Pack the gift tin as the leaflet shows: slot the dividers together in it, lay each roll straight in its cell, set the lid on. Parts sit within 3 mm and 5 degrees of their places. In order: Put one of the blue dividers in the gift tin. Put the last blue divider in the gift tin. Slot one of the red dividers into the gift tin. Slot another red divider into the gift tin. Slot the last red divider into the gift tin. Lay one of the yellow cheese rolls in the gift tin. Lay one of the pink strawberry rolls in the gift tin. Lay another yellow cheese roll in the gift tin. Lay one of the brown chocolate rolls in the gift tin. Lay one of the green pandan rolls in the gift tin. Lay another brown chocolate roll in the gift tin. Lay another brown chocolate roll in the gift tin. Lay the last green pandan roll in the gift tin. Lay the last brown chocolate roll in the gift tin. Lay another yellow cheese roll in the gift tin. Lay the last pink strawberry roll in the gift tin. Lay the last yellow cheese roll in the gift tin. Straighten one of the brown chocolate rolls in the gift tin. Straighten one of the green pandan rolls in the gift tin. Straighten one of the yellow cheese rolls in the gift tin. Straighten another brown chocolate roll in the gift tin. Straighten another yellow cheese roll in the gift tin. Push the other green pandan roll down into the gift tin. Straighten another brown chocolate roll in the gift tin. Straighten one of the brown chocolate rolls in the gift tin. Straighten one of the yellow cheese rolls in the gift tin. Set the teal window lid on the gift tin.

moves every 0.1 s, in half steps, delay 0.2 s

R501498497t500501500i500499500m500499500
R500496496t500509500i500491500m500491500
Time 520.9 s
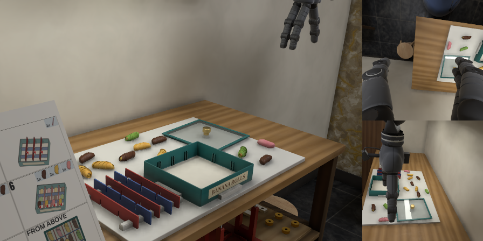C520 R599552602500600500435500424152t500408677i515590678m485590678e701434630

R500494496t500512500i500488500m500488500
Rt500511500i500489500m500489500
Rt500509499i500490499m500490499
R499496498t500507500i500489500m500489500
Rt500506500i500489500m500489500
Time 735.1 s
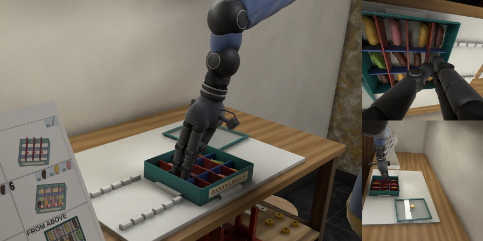C520 R514615499478598497433483427000t500526673i515529692m485531692e602493575

R489470491489500488500t500518488i500488498
R488466490486500486500i500489499
R494474492489500488500t500516489i500489499m500485498e498484499
Rt500515490
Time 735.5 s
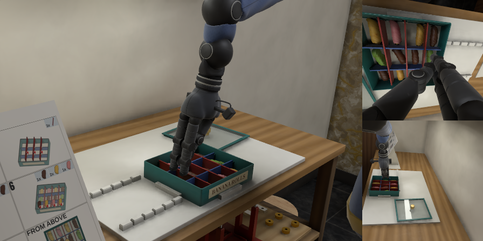C520 R512610498484598491432483428000t500528673i515529691m485533692e601490575

R500496497t500514490m500485498
Ri500487499m500488499
Rt500513489i500488499m500489499
hold
R503502500503500503500t500514487i500486499m500489499
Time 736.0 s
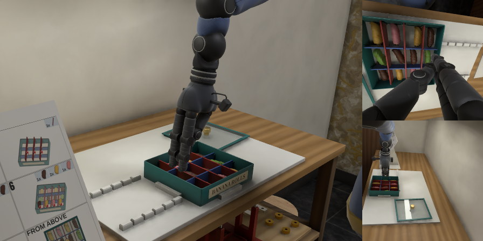C520 R512608498488598488432483429000t500528673i515532692m485531692e600488575

R509514505508500509500t500516486
R515524507513500513500t500516485m500491499
R515528507513500513500t500517484
R510524503510500510500t500520481i500489499
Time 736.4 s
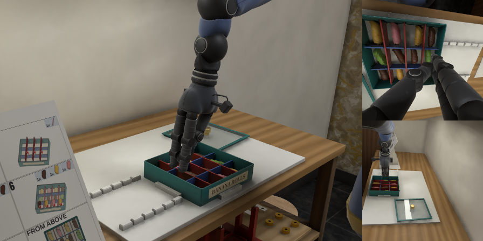C520 R512609499485598490432483429000t500526673i515530692m485530692e601488575

R504522501506500505500t500519482m500493500
R501516498t500517483m500494500
Rt500519482m500495500
R501500496t500520483i500487499m500494500
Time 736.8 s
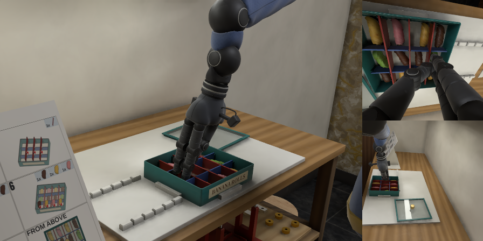C520 R514615500478598496433483427000t500525672i515530692m485530692e603493576

R499498494t500522482i500484498m500491499
R497498495t500522484i500481497
R495498493i500479497m500489499
R495498493t500522484i500477496m500488499
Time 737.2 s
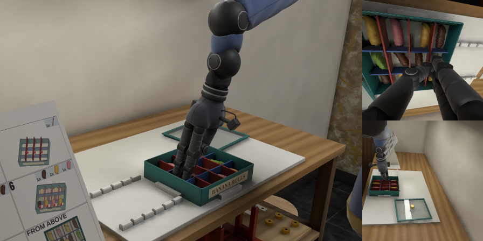C520 R514616500478598497433483427000t500524672i515528692m485530692e603493576

Rt500521485i500476495
R500496497t500519487i500472494
R501488498t500519486i500472493m500489499
R500482497t500520486i500467491
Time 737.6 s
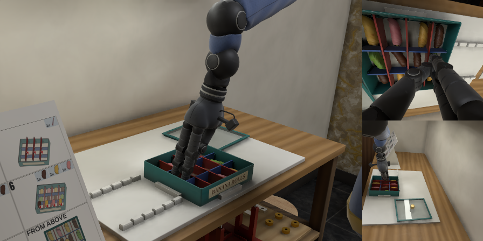C520 R513616499478598497434483427000t500525673i515527692m485530692e602493575

R495478496495500496500t500519488i500470492e501484498
R491472492490500490500i500481497
R489466491486500486500t500517488i500485498m500488499
R492468491486500486500t500514490i500485498m500486499
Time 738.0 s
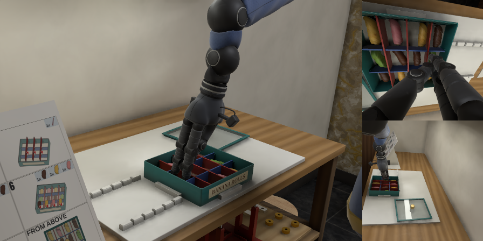C520 R513613499479598496433483427000t500526674i515525691m485532692e602491575

R494480495t500514490i500485498
R498492496i500485498
Rt500515489i500486499
Rt500514489m500487499
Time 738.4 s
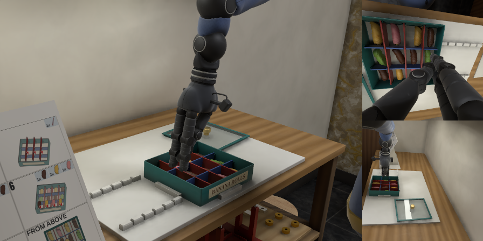C520 R512608498488598487432482429000t500527673i515529691m485533692e601488575

R503502500503500503500t500514488i500487499
R511514506509500508500t500515487i500489499m500488499
R517526511513500513500t500516486i500492499m500490499
R516528508513500513500t500516485i500490499
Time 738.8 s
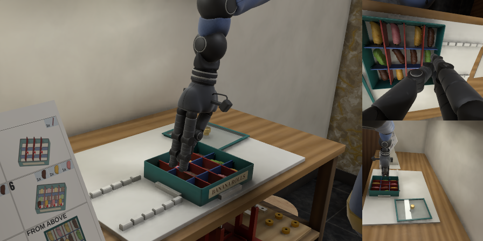C520 R512609498486598489432483429000t500526673i515530692m485532692e601488575

R510524503510500510500t500518484m500490499
R503520500t500518483m500490499
R501514498503500503500m500490499
Rt500521482m500489499
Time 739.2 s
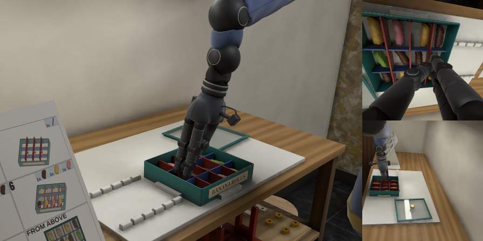C520 R514614500479598496433482427000t500524673i515528692m485530692e604492576

Rt500522483i500491499
R501500496t500523483i500490499m500489499
R499500494e494498498
R497500495t500523483
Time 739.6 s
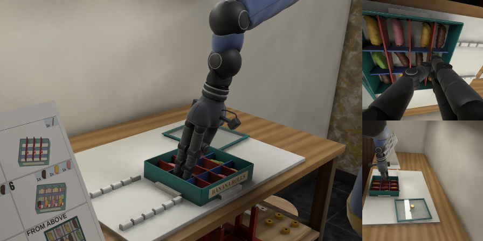C520 R514616500478597497434483427000t500523673i515528692m485529692e604494576

Rt500521485i500487498m500489499
Rt500520486i500484498
R500494497i500483498m500489499
R500488497
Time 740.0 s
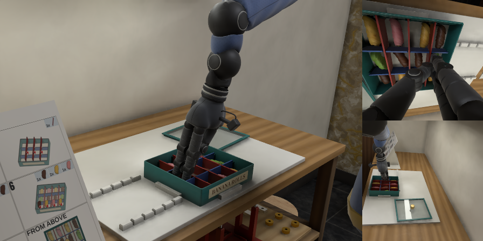C520 R514616500478598497434483427000t500526673i515529692m485531692e602493576

R498482496500500497500t500518488i500478496
R494478495495500493500i500484498
R491472492490500490500i500486498m500488499
R488466490487500487500t500518488i500487498
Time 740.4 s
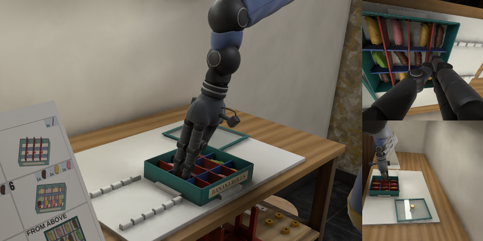C520 R514614500479598496433483427000t500525674i515529692m485531692e602492576

R486468489487500487500t500517489
R492480491t500516489
hold
Rt500515490i500486498m500489499
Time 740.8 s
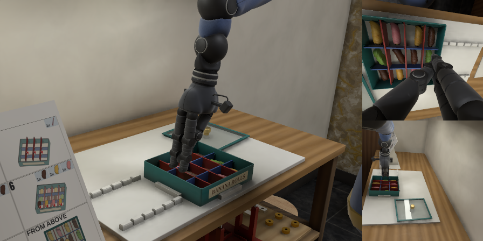C520 R512608498487598488432483429000t500526674i515531692m485531692e601489575

Ri500486498
R492498506i500487497
R470496527t500514490e495496496
R451496543t500514491i500489497m500489499e491496495
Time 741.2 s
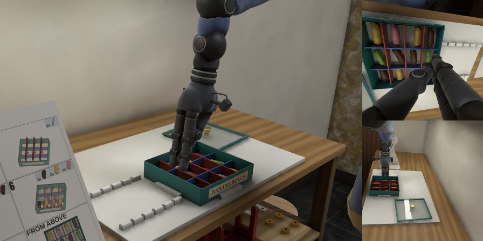C520 R512608498488598488432483429000t500525674i515530692m485532692e600488575

R446498549t500513491i500491498m500490499e493500496
R456498541t500513490i500491498e494502498
R477498522t500512491i500491499
R492496504
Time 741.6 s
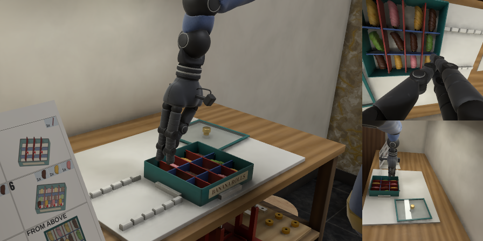C520 R502608507488598487432483429000t500527673i515527690m485533692e599487574

R500498497t500514489i500492500m500490499
Rt500514489
R498502496503500503500i500493500
R495514491509500508500t500514488i500494500
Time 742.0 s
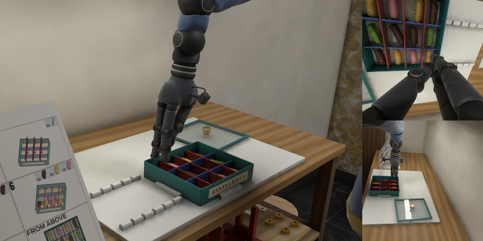C520 R500608509488598488432483429000t500526674i515528691m485533692e598487574

R495524488513500513500t500514487i500495500
R496526486513500513500t500514487i500493499m500490499
R499524489510500510500t500515485i500489499
R498520493i500488499
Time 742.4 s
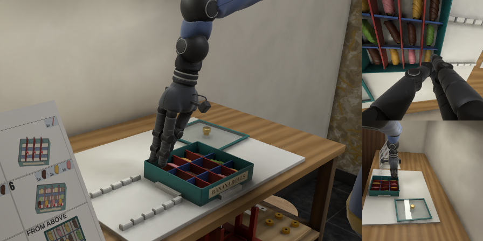C520 R499612508482598494433483428000t500524674i515529692m485531692e597489573

R500514497503500503500t500518483
Rt500521481
Rt500523480i500488498m500492499
R503498500t500520485i500486498
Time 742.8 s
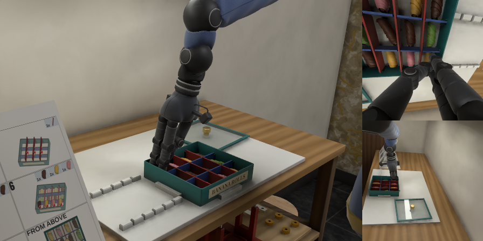C520 R499616507478598497434483427000t500522673i515526692m485528692e596492573

Rt500524483i500483497m500491499
R504498501t500523484i500482497
Rt500524483i500479496m500490499
Rt500523484i500477495
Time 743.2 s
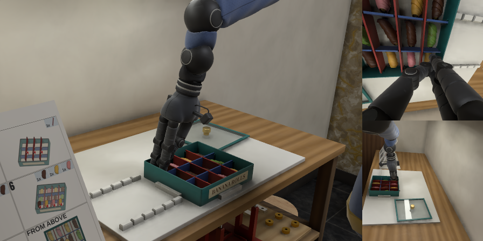C520 R499616507478598497434483427000t500523674i515525691m485529692e596492574

R500496497t500521485i500474494m500488499
R500488497i500473493
R498482499498500499500t500519486i500475494
R500478503494502495500t500520486i500482496m500489499e503486500
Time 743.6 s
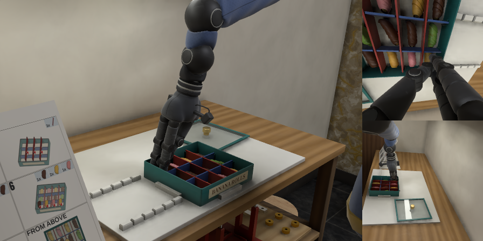C520 R499616508478598497434483427000t500525674i515525691m485530692e597492574

R502474504490502490500t500519487i500489499
R502466504487500487500t500519488i500491499
R502468501487500487500m500488499
R503480500492500491500t500517489i500492499m500488499
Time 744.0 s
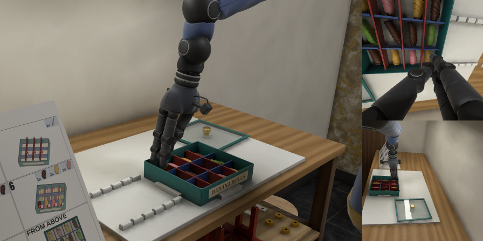C520 R500611508483598492432483429000t500526674i515528691m485531692e597489574

R501494498t500514490i500490499m500488499
Ri500489499m500487498
Rt500514489m500487498
R503502500503500503500t500514488m500488498
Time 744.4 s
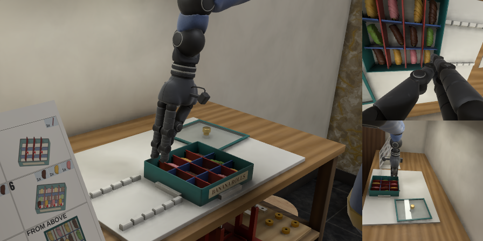C520 R500608509488598488431483429000t500527673i515530692m485533692e598487574

R512514507508500509500m500487499
R518524512513500513500t500516486
R518528510514500514500t500516485
R512524505511500512500t500517484m500490499
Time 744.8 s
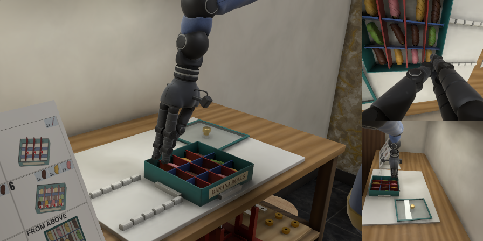C520 R501610510484598491432483429000t500525674i515528692m485530692e599488574

R504520498t500518483i500488499
R500514497t500519484i500488499m500490499
Rt500521484m500489499
Rt500522484i500486498
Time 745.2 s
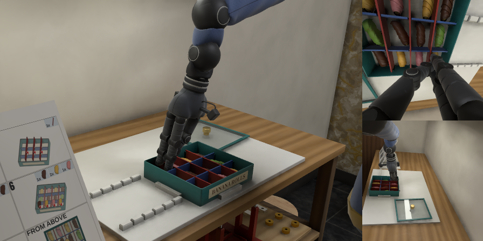C520 R503615511478597497433482428000t500523673i515528692m485529692e603492576

R501498498t500522484i500485498m500489499
R498498496t500522484i500483498
Rt500521485i500482497m500489499
R497498495i500478496
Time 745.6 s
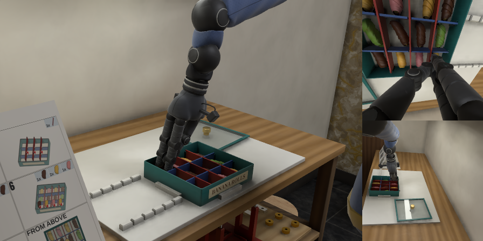C520 R503616511478597497433482428000t500525673i515529692m485530692e603493576

Rt500520486i500480497e498496499
R500494497t500520487i500482497m500488499
R501488498i500483497
R498480499500500497500i500482497
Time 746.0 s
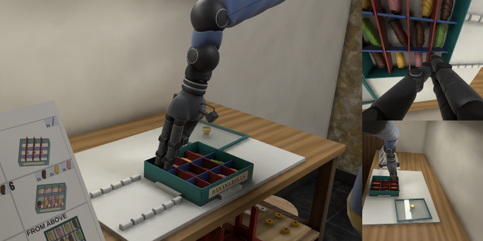C520 R503616511478597497433483428000t500525674i515529692m485530692e602492575

R494478495495500493500t500517489i500483497m500489499
R489474491490500490500
R485468487487500487500
R486468486487500487500
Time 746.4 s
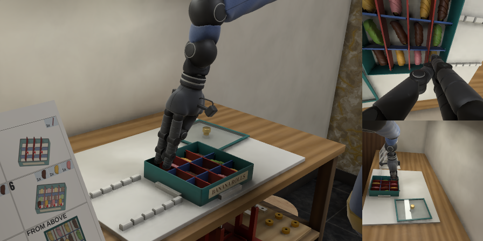C520 R502613511481598495433483428000t500525674i515530692m485530692e601490575

R492480491492500491500
hold
hold
R508494496500464500500t500516489i500483497m500489499e497490497
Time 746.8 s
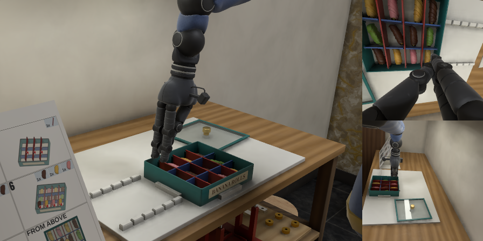C520 R500608509488599487431483429000t500525674i515530692m485530692e598488574

R514492496500430500500t500515490i500483496m500490499e494478495
R515490494500414500500e491468492
R515492494500414500500i500485496e482472488
R514490496500414500500e476468485
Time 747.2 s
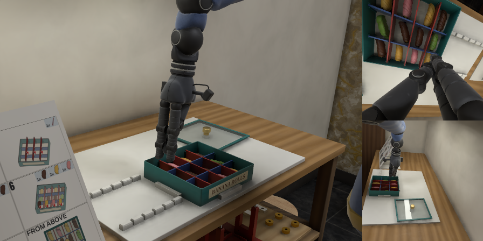C520 R502607508493598484457483411000t500526674i515528692m485531692e597485573

R515490494500414500500t500514490i500486497m500490499e471464481
R516494493501412498500t500513490i500485498
R516494493501412498500t500513489i500488499
R515494494500414500500t500513488i500486498m500490499
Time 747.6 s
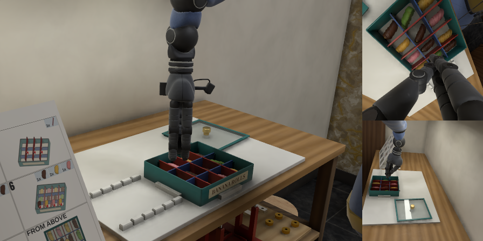C520 R505606508503598483518483403000t500526674i515526690m485532692e593478570

R516496493500414500500t500515487i500489499e460464472
R516498493501414498500t500516486m500491499e456456466
R516498493501414498500t500516485i500490499m500491499
R518500491501414498500t500520481i500490499
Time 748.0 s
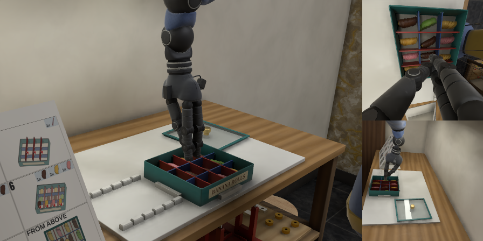C520 R509605507512599488572483432000t500524674i515526691m485530692e585470565

R518498491500412500500t500519482i500492499
R519500493500412500500t500517483i500491499e466464466
R516500493500414500500t500519481i500490499e468462466
R516502493501414498500t500517482e470468467
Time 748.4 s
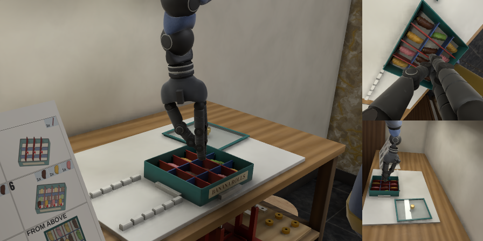C520 R513606506517599498598483487000t500523673i515526691m485529692e577462558

R516504493501414498500t500520481i500492499e476474472
R519504493500414500500i500491499e484474476
R519502493500420500500t500522480e490476481
R512500495500450500500t500521481e495488491
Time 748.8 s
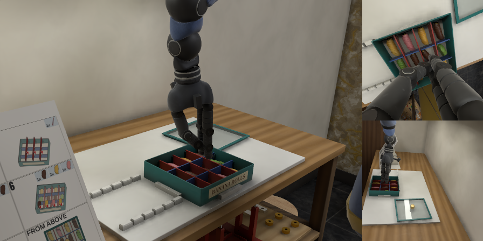C520 R516607505516598508586482547000t500520673i515524691m485526691e571455551

hold
R500498497500498500500t500522480
hold
R500498497
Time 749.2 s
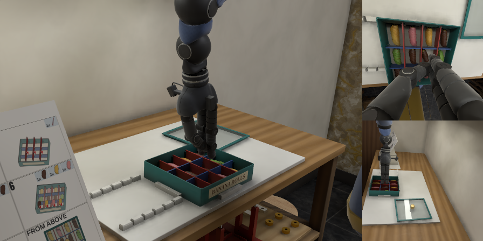C520 R518608505512598513568482571000t500520673i515524691m485526691e570451548

hold
R498504496495500496500
R491516492487500487500t500523480e493538512
R486526491484500482500t500522481e489562519
R487530494486500483500t500523480e488566518
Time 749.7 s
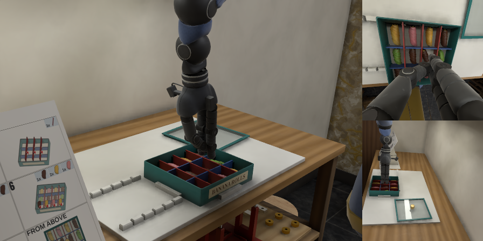C520 R518608505513598512568483571000t500520673i515524691m485526691e570451548

R491524495489500488500t500522481e491552514
R498514496t500523480
R501506496
hold
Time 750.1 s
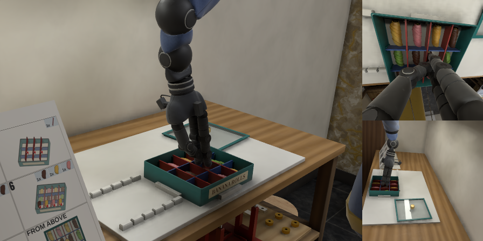C520 R516614503524597501566483573000t500520673i515524691m485526691e567463551

R500500497
R502500501
hold
R503498500t500524481i500491499m500495500
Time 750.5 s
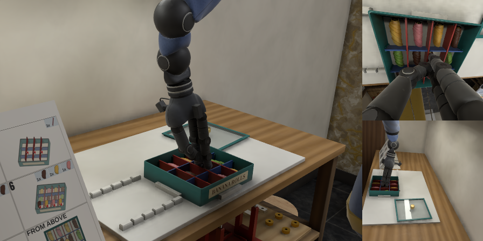C520 R516615503525597501566483573000t500520673i515524691m485526691e567464552

R503496500t500524482i500490499m500494499
Rt500525482m500493499
R500496497t500524483i500488498
R499492494t500524483m500495500
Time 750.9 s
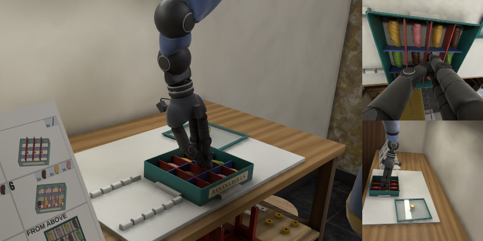C520 R517615504525597501566483573000t500522673i515526692m485526692e567464552

R498490496t500523484i500485498
R497492495t500523483
R497498495t500522484m500489499
R498506496t500521485
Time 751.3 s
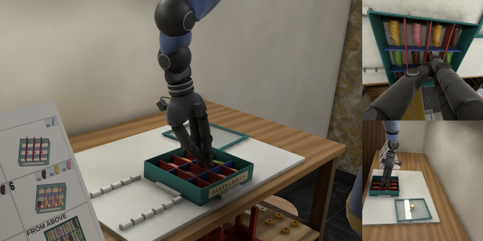C520 R516614504525597501566483573000t500524674i515529692m485529692e568463552

R500508497t500519485m500490499
Ri500484498m500489499
R501498498t500517486
R503496500t500519485m500488499
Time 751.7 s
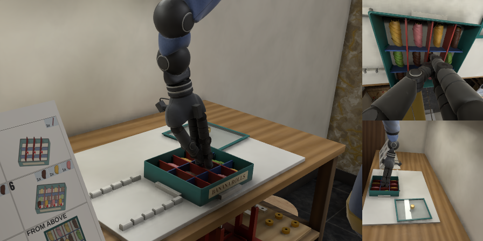C520 R516615503525597501566483573000t500525674i515529692m485530692e567464552

R503498500t500519486m500487498
R503498500t500523482i500484498m500488499
R503498500t500521485m500489499
Rt500520486m500489499
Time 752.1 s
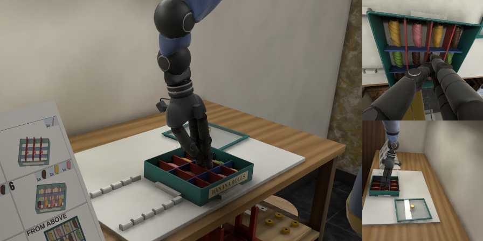C520 R516615504525597501566483573000t500524674i515529692m485529692e567464552

R500496497i500483498m500490499
R500490497t500519487i500483497m500487498
R498488496
R498492493i500485497
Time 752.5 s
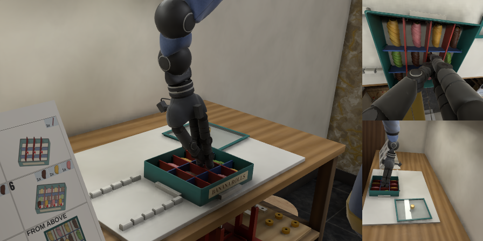C520 R517615504525597501566483573000t500525674i515529692m485530692e568464552

R497498495t500518488i500490498m500485498
R498506496t500517488i500491499
R500508497t500516488
Rt500515490m500486498
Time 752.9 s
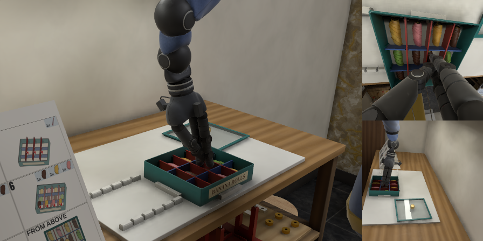C520 R516614503525597501566483573000t500526674i515527691m485531692e567464552

Rt500516489i500491499m500485498
R501498498i500490499
R503498500
R504498501
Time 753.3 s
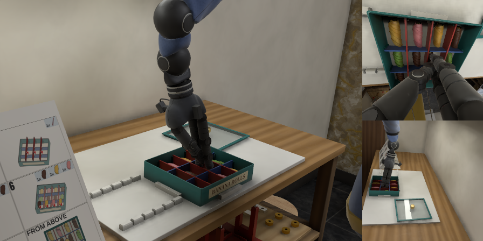C520 R516615503525597501566483573000t500526674i515528691m485531692e567465552

hold
Ri500488498m500484498
R500494497
R500490497t500517489i500489498
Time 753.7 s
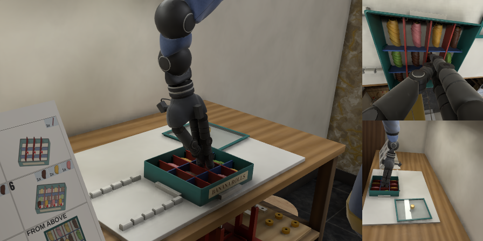C520 R517615504525597501566483573000t500526674i515529692m485531692e568465552

R501484498503500503500i500490499
R506478499508500509500t500516489i500489499
R510472500514500514500m500484498
R510466500519500518500i500489499
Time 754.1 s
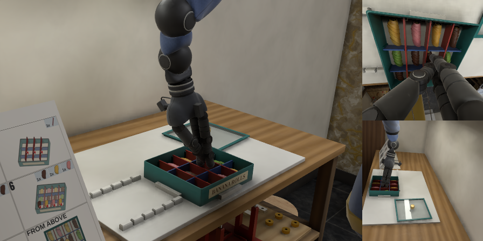C520 R517614504524597501566483573000t500526674i515528691m485531692e568463552

R506470499516500516500i500489498
Ri500488498
R501496498t500516489i500488499m500485498
Rt500515490i500491499m500485497
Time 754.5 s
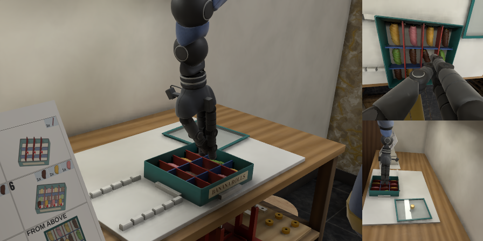C520 R518608505513598512568483571000t500526674i515529692m485531692e571457552

Ri500489499
R497504495495500496500i500492499m500488497
R487516487489500488500t500514490i500493499m500485497
R484526484483500483500t500513490e474534494
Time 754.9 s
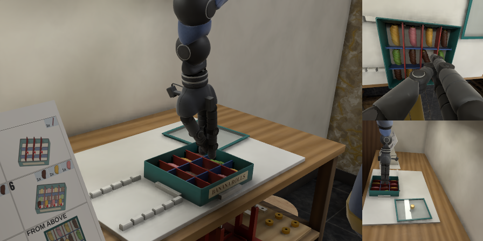C520 R518608505512598512568482571000t500527674i515529692m485528691e572457552

R483526489484500484500i500491499m500484498e475534495
R489522494489500488500t500513489m500485499e483530499
R498516496t500514487m500486499
R501510498m500487499
